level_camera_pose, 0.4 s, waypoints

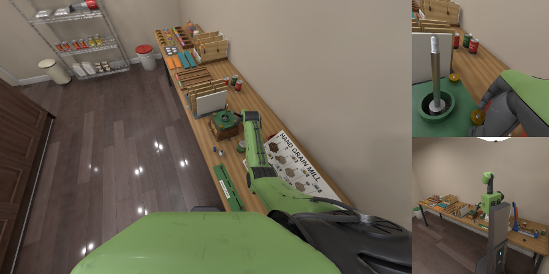R 192 673 539, -28 95 15, 49 0 87, 19, tips 15 23 125, 15 71 125, 6 44 74, -10 41 66. Base. Head 0 58. Camera 803, 0 85 53, 100 0 0
R548668385472595515549500587019t500500500i500500500m500500500r500500500 B500500500 E500500

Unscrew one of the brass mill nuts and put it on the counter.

R548668385472594516550500586012t500506500i500496500m500499500r500500499
